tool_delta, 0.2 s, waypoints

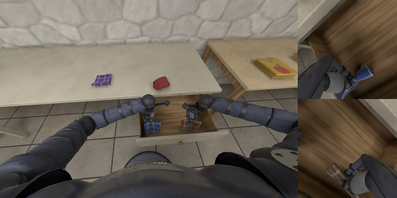R 276 638 261, 5 85 -53, -8 53 84, 0, tips 15 36 125, 21 52 125, 4 51 126, -13 47 122, -27 49 110. L 14 637 262, 5 84 -53, 8 -54 -84, 0, tips 15 -39 125, 22 -52 126, 4 -51 125, -13 -47 121, -27 -49 109. Base. Head -5 55. Camera 1354, 0 82 57, 100 0 0

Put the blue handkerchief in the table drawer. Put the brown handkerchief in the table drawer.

R501510499503499500500t501513496i499493497m500496498r500500500l500500500 L500489497498500500500t501484494i499509497m500504498r500500500l500500500
